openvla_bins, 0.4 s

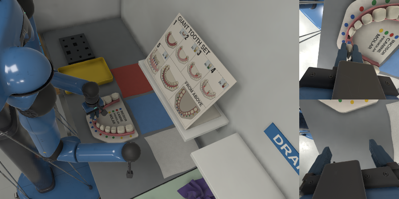R -119 260 1173, -22 25 94, 94 -21 27, 94. L -287 84 1301, -11 57 81, 82 -42 40, 15. Base. Camera 1252, 10 -57 -81

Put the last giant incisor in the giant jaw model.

128 128 128 128 128 128 255 128 130 131 128 128 128 31 128 128 128
